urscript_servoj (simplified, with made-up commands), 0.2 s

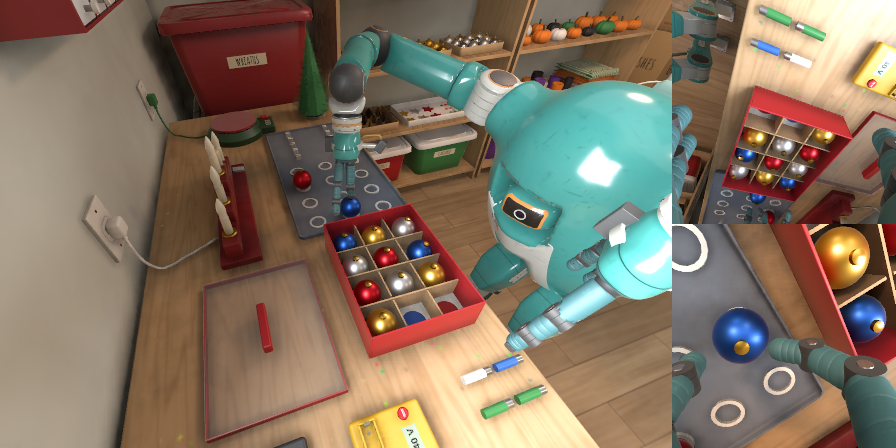R joints 117 80 -75 116 107 -77 -2, 475 -169 89, 9 22 -97, 43 87 24, 94, tips 0 -67 145, 12 -2 139, -12 90 137. L joints 39 132 12 118 -36 77 57, 370 252 221, 9 -24 -97, 95 33 1, 126, tips 0 75 145, 12 -74 147, -12 -74 147. Torso joints 384. Base. Camera 655 364 534, -20 -70 -69, -95 30 -4
right: servoj([2.0412, 1.4027, -1.3103, 2.0273, 1.8646, -1.3427, -0.0296])
right: rq_move(66)
right: set_thumb([0.000, -0.067, 0.145])
right: set_index([0.012, -0.002, 0.139])
right: set_middle([-0.012, 0.090, 0.137])
left: servoj([0.6742, 2.3046, 0.2125, 2.0529, -0.6262, 1.3504, 0.9999])
left: rq_move(0)
left: set_thumb([0.000, 0.075, 0.145])
left: set_index([0.012, -0.074, 0.147])
left: set_middle([-0.012, -0.074, 0.147])
set_torso([0.384])
set_base([0.000, 0.000, 0.0000])

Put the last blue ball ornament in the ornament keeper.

right: servoj([2.0057, 1.4072, -1.3169, 2.0353, 1.8434, -1.3099, -0.0382])
right: rq_move(61)
right: set_thumb([0.000, -0.068, 0.145])
right: set_index([0.012, -0.003, 0.139])
right: set_middle([-0.012, 0.094, 0.135])
left: servoj([0.6730, 2.3055, 0.2134, 2.0526, -0.6257, 1.3500, 0.9997])
